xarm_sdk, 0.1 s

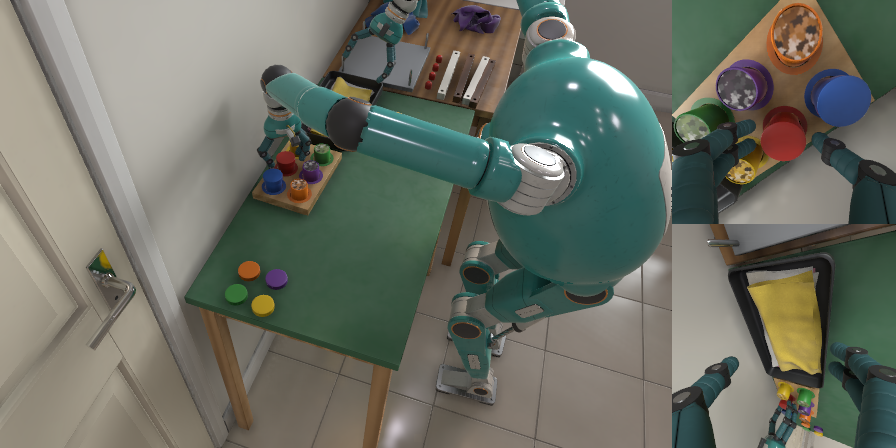R 533 -271 137, 40 32 -86, -92 14 -38, 100, tips 0 -59 146, 12 58 147, -12 57 147. L 628 78 62, 0 -5 -100, 71 70 -3, 61, tips 0 39 145, 12 -38 146, -12 -39 146. Base. Camera 181 1010 1009, 21 -62 -76, -94 -33 1
right.set_servo_cartesian([532.8, -271.0, 136.7, -156.3, 20.3, -89.8])
right.set_gripper_position(671)
right.move_thumb(0.0, -59.0, 145.8)
right.move_index(11.5, 58.0, 146.8)
right.move_middle(-11.5, 57.4, 146.8)
left.set_servo_cartesian([628.2, 77.5, 61.9, -178.2, 2.1, 134.8])
left.set_gripper_position(408)
left.move_thumb(0.0, 39.1, 144.7)
left.move_index(11.5, -38.5, 146.2)
left.move_middle(-11.5, -38.7, 146.1)
base.move(0.0, 0.0, 0.0)

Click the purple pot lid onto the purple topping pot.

right.set_servo_cartesian([532.7, -271.0, 136.9, -156.3, 20.3, -89.8])
right.set_gripper_position(672)
right.move_thumb(0.0, -58.8, 145.7)
right.move_index(11.5, 57.5, 146.7)
right.move_middle(-11.5, 57.8, 146.8)
left.set_servo_cartesian([627.9, 78.5, 77.9, -178.2, 2.1, 134.8])
left.set_gripper_position(416)
left.move_thumb(0.0, 39.8, 145.7)
left.move_index(11.5, -39.4, 146.2)
left.move_middle(-11.5, -39.3, 146.1)
base.move(0.1, 0.0, 0.0)
